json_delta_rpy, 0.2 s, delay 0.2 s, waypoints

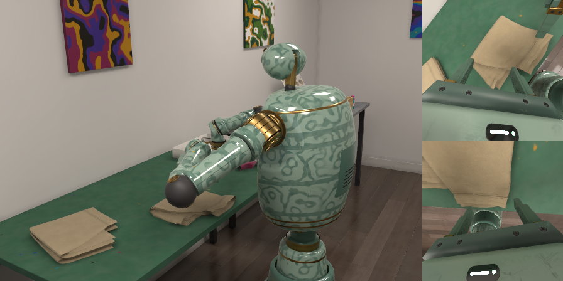R 395 -50 128, 0 1 -100, 28 -96 -1, 89. L 414 150 180, 55 -44 -71, -82 -42 -38, 80. Base. Camera -504 1403 764, 52 -81 -27, -84 -53 -3

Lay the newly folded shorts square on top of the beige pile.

{"right": {"position": {"x": 6.4, "y": -15.7, "z": 12.6}, "rotation": {"roll": 0.0, "pitch": 0.1, "yaw": 3.0}}, "left": {"position": {"x": 1.0, "y": 0.2, "z": 0.3}}, "base": {"forward": -0.5, "left": 0.0, "turn_left": 0.0}}
